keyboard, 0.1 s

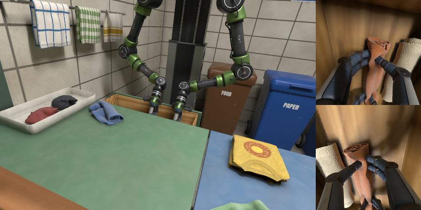R 12 581 1022, -6 99 -15, 36 16 92, 10, tips 0 -24 144, 12 3 147, -12 4 146. L 162 581 963, -6 99 -15, -36 -16 -92, 10, tips 0 22 145, 12 -4 147, -12 -5 147. Base. Camera 1273, 4 43 90, 100 -8 0

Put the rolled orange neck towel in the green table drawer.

R> a2 s5 x10 L> a2 s5 x9
